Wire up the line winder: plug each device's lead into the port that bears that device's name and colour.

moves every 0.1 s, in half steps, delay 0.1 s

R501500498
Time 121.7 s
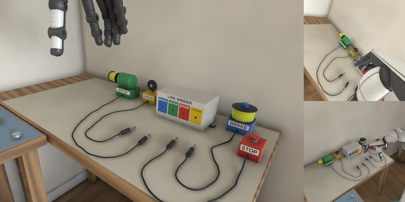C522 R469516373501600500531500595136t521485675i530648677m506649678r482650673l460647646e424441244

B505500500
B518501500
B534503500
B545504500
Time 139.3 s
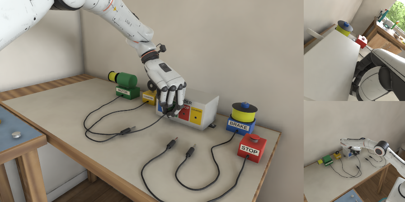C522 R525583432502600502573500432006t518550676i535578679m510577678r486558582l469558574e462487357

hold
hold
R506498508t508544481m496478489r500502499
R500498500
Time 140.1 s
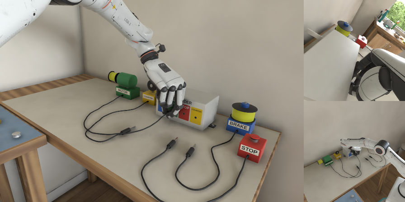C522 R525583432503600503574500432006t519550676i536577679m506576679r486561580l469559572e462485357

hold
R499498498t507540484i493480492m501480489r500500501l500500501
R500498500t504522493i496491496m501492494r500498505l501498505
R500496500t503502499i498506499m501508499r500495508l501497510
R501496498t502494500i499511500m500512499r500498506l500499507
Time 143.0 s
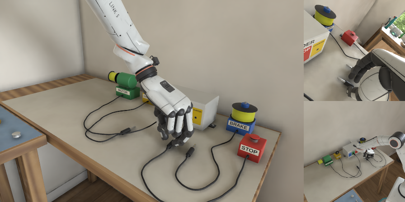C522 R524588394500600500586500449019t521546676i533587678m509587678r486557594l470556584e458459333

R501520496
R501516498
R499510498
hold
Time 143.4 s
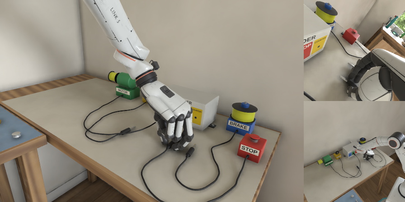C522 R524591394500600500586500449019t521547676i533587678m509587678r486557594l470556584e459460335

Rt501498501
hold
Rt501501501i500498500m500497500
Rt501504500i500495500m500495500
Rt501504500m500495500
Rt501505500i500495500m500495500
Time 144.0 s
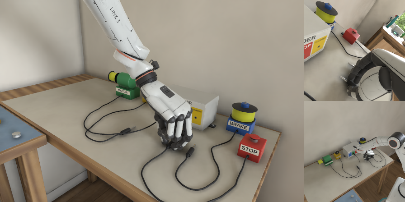C522 R524591395500600501586500449014t521548677i533584678m509583678r486557594l470556584e459460335

Rt501505500i500495500m500495500
Rt501501500i500495500m500499500
Rt502514496i499495498m500495497r500500498l500500499
Rt503527490i498490495m499489494r500500496l500500496
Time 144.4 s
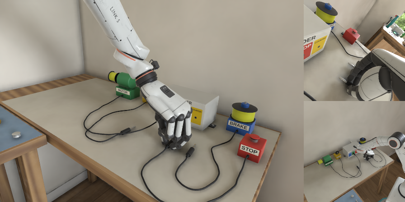C522 R524591395500600501586500449010t521548677i534580679m509580678r486557594l470556584e459460335

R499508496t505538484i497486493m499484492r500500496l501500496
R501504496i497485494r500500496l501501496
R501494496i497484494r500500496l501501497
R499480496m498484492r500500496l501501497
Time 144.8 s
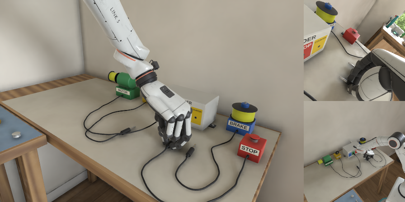C522 R524591394500600500586500449006t521552676i534580678m510580678r486557588l470557579e459460335

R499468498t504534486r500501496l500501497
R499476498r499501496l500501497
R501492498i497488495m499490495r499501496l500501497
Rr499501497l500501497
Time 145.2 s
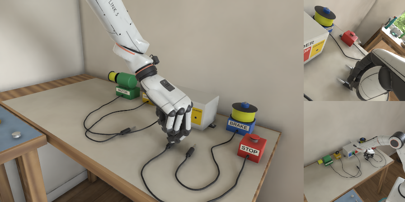C522 R524587394500600500586500448000t522564672i533575676m508573675r486558583l470558575e458458333

Rt499493504i500500502m501501503r500499511l500497510
R499498498t500494504l501497511
Rt500496503i500498501m501500502
Rt500492501i500506500m500507501
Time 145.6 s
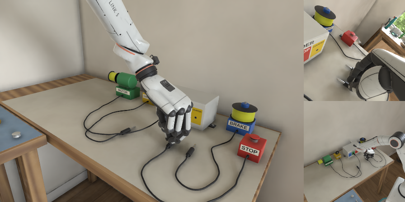C522 R524587394500600500586500448000t522558676i533575678m509574678r486557593l470555584e458458333

R500500500t500488500i500513500m500513500
Ri500512500
hold
hold
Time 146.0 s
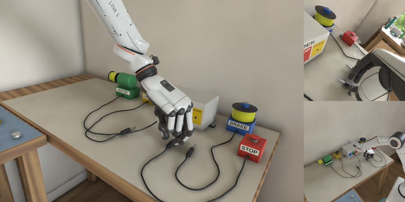C522 R524587394500600500586500448018t522547676i533586678m509586678r486557594l470556585e458458333

hold
hold
R499502498
R499508498499498502500
R499516498
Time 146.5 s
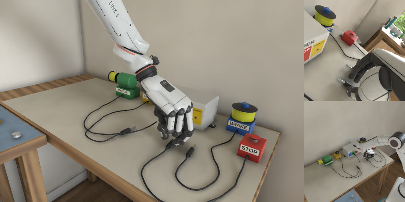C522 R524587394500600500586500449020t522546676i533587678m509587678r486557594l470556585e458458333

R499518498
R499518498
R498518499
hold
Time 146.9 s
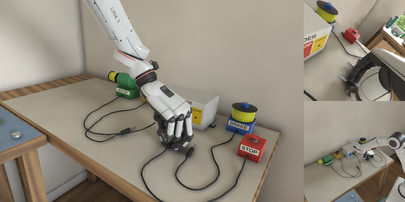C522 R523591394500600500586500449019t521546676i533587678m509587678r486557594l470556585e459460335

R499510498
Rt500499501
hold
Rt500501500i501498500m500497500
Rt501504500i500496500m500495500
Ri500495500
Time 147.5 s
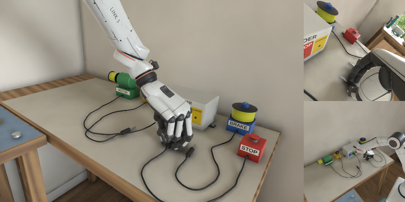C522 R523591395500600500586501449017t521547676i534586678m509585678r486557594l470556585e459460335

Ri500495500m500495500
Rt501505500i500495500m500495500
Rt501505500i500495500m500495500
Rt501501500i500494500m500501500
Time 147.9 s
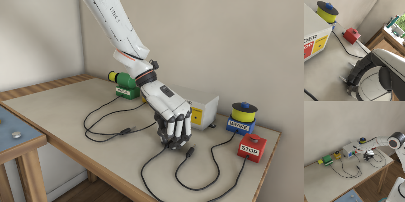C522 R523591395499600501586501449011t520548677i534581678m509580678r486557594l470556585e459460335

Rt502514496i499494498m499494497r500500498l500500498
Rt503528490i497489495m499488494r500500496l500500496
Rt505538484i496485493m498483492r500500496l501500496
Rr500500496l501501496
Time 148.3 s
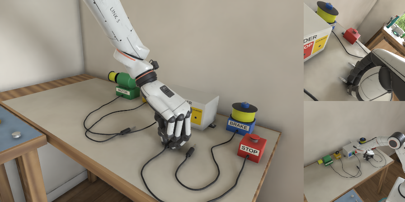C522 R523591395500600501586501449007t520550677i533579678m509579678r486557591l470556582e459460335

R500506494t505536485i497484493m499483492r500500496l501501496
R500498494r500501496
R499482496i497483493r500501496l500501497
R499470498r500501496l500501497
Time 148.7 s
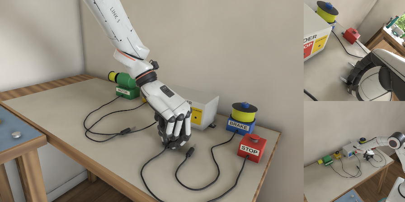C522 R523591394499600500586500449006t520551676i534579678m509579678r486557586l470557577e459460335

R501474498
Rm498482491r499501497l500501497
hold
Rr500502498l500501498
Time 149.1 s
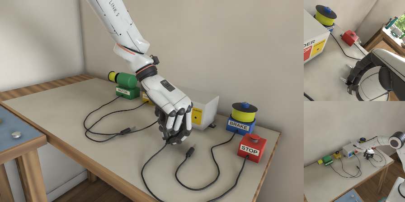C522 R524587394500600500586500449006t520551676i534579678m509579678r486558581l469558574e458458333

R499496502
R501486517500502500500
R504476537500506500500r499502499
R506476558500508500500
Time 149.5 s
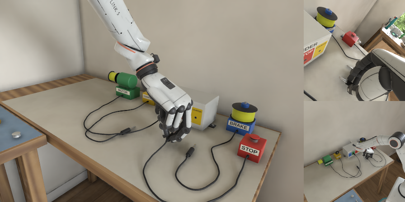C522 R524585397500600500585500448006t520551676i534579678m509579678r486560580l469559572e458459334

R507482573500508500500
R512492572500508500500
R520496565502508501500
R523496549502506501500
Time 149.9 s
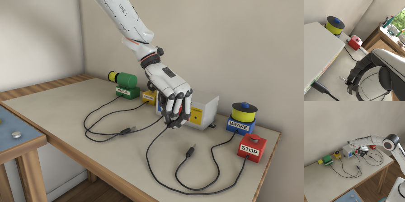C522 R526582413499600499582500442006t520551676i534579678m509579678r485561580l469559572e460467343

R522496532502504499500
R512498514502502499500
hold
hold
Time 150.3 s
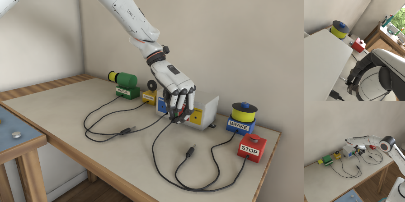C522 R530582419500600499580500440006t520551676i534579678m509579678r485561580l469559572e463474348

hold
R500498500
R503496503500496500500
R505496506501494498500
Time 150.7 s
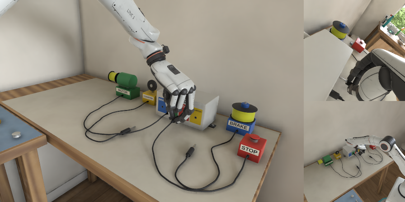C522 R530582419500600500580500440006t520551676i534579678m509579678r485561580l469559572e463474348

R505496506502496499500
R505498506
R507498506
R507498506
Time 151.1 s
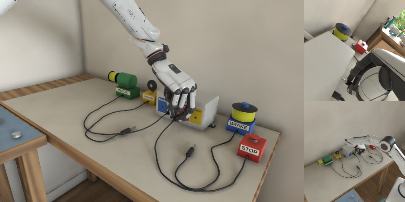C522 R531582421500600501582500442006t520551676i534579678m509579678r485561580l469559572e463474348

R507498506
R506496508
R506496508500498500500
R505496506
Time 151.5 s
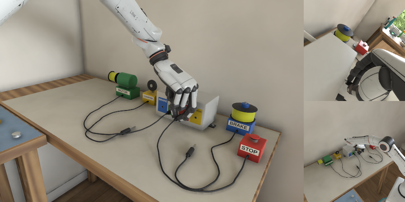C522 R533582423500600500582500443006t521551676i534579678m509578678r485561580l469559572e464476349

R505498506
R506496508
R508496509
R506496508
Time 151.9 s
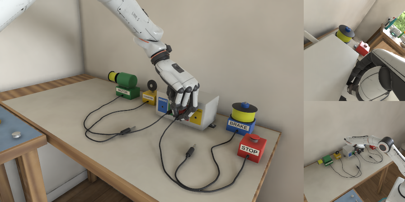C522 R534582424500600500582500443006t521551676i534579678m509578678r485561580l469559572e465478350

R504498507
R503496505
hold
hold
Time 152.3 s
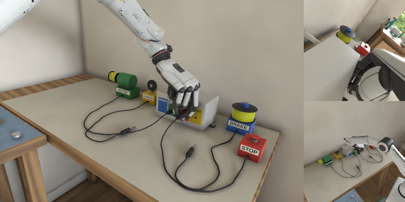C522 R534582425500600500582500443006t520551676i534579678m509578678r485561580l469559572e465479351

R500498500t503527490i497487495m499487493
R499498498500500500500t501509498i499496499m500495498
R496502493502508499500t500499500i500501500m500501500
R491506487505516497500t500499500i500501500
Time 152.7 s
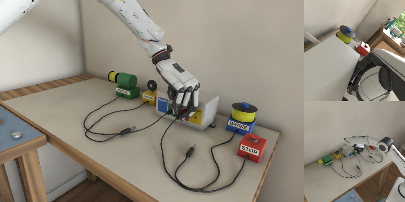C522 R534582425500600500581500442008t521550677i533580678m510579678r485561580l469559572e465479351

R490508484503516497500t500499500i500502500m500502500
R490508484503514497500t499499500i500503500m500502500
R493506489502510499500t499496499i500506499m500507499r500499502l500499502
R497500495500504500500t500496499i500505500r500500505
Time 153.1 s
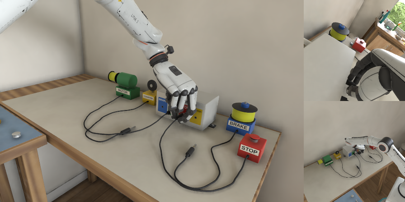C522 R533583422503600503574500433014t521547677i533583678m510582678r485561580l469559572e465479351

Rr500497508l501498507
Rt501501500r500499505l501499505
Rt501503500i500497500m499498500r500497509l501498509
Rt500505501i500495500m499496501
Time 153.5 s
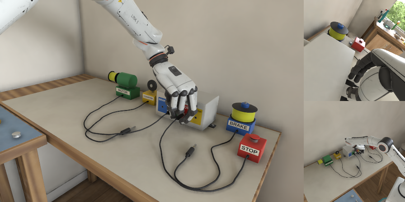C522 R533583422503600503574500432021t521544676i534587678m509588677r486559588l469557579e465479351

Ri500495500
Rt500501500i500495500m500495500
Rt500499500i500494500m500494500
Ri500494500m500495500
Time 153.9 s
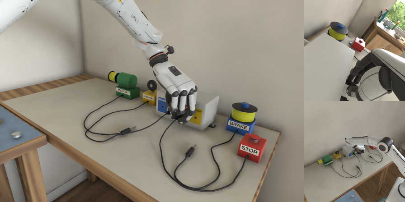C522 R533583422503600503574500432013t521547677i534580678m509582678r486557594l469555585e465479351

Ri500500499m500495500
Rm500494499
Rt501511497i499494498m500497498
Rt503527491i497485496m499491494r500501497l501501497
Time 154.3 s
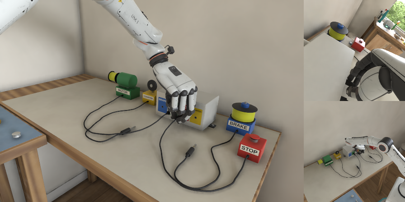C522 R533583422503600503574500432011t521546677i534579678m509576678r486557594l469555585e465479351

Rt504540484i495479493m499484491r500500496l501501496
Rt505543481i495477490m499482490r500500496
Rt506543481i495477490r500500496l501501496
R503500503i494477490m497481490r500500496
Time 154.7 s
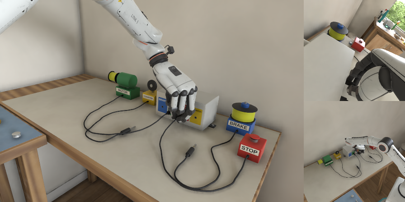C522 R533583422503600503574500432006t521549676i535577679m511576677r486557589l470556581e465479351

R507498511t505544481i493477490r500501496l501501497
R511498514i495476490r500501496l500501497
R514498515
R516498517i498475489m500480489r500501496l500501497
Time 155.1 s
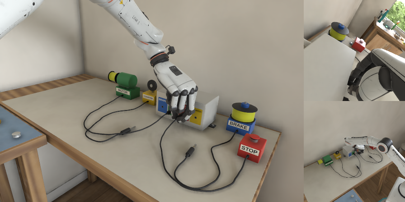C522 R533583423502600502573500432006t517550676i529578679m507577678r486558584l470558576e465481352

R517498520
R514500517i498474489r500501497l500501497
R512498516m498479489r499502498
hold
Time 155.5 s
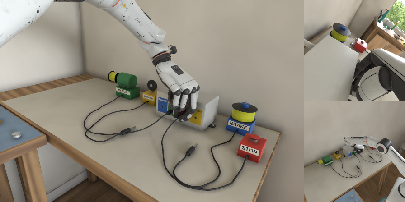C522 R535583425502600502573500432006t518550676i531577679m509577678r486559581l469559573e467484354

R511500512
hold
hold
R503498503
R499498498
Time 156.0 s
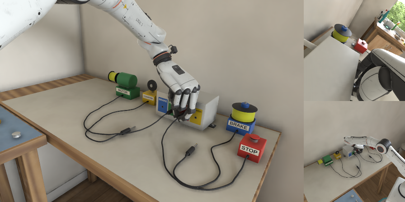C522 R536583426502600502573500432006t514550676i529577679m501576678r485560580l469559572e467485354

R497500495
R495500494
hold
hold
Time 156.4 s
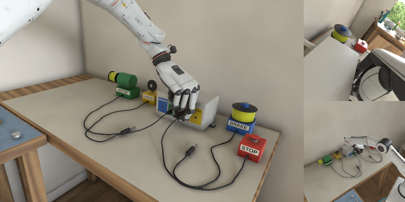C522 R535583426503600503574500433006t516549676i529577679m502576677r485560580l469559572e466483353

R499498498t510543482m505481489r500501499
R501498498t508532489i500483493m506487493r500500502l501499502
R501498498t507512496i503498497m507501497r500499505l501498505
R501496498t505497500i502508499m506512500r500499509l502496508
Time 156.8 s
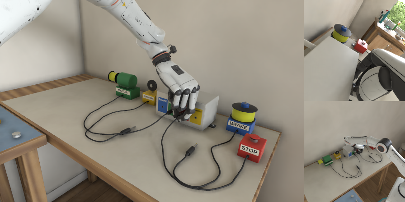C522 R535583426503600503574500433006t516549676i530577679m502576677r486560580l469559573e466483353

R502494501500498500500t504494500i502512499m502513500r500498506l501497509
Rt504493501i501511500m501511502r500499503
Ri501505500m501504501r500500503
Rt500499500m500500501r500500503l500500502
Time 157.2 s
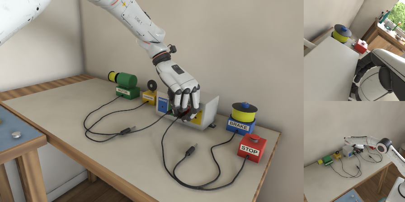C522 R535583426502600503574500433024t521544676i534589678m509590678r486558589l470555583e466483353

R497496497t499503500i500498500m500497500r500499504
R487482488t499505499i500499500m500498499
R473466479t501513497i499496499m500495498r500500499l501501498
R447466474t500501500i499500500m500499500r500500501l501500500
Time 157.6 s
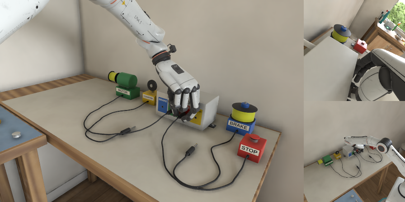C522 R534582425502600503574500433022t521545676i534589678m509588678r486557593l469555585e466481352

R424478473t501506498i499496499m500496499r500500499l501500498
R407492476498502501500t499494502i501500501m500501501r500500502l500500501
R398500478
R396508479497500503500
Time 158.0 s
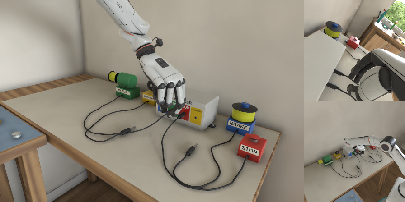C522 R519577420502600503574500433013t522551675i533586677m509585677r486557592l470555583e458470347

R396510479497500503500
R407518483495502503500t500499500
R423528485
R445536488497500503500
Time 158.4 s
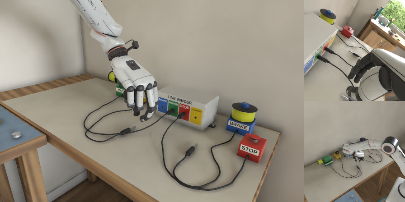C522 R497579416502600502574500432020t521546677i534587678m509587678r486557594l470556585e449465344

R465532492
R485518495
hold
hold
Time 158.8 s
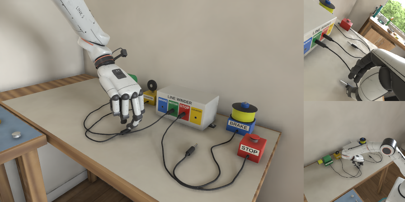C522 R488586414501600500574499432020t521546677i534587678m509587678r486557594l470556585e446466346

hold
R501508498499500502500
R500516500499498502500
R501518498
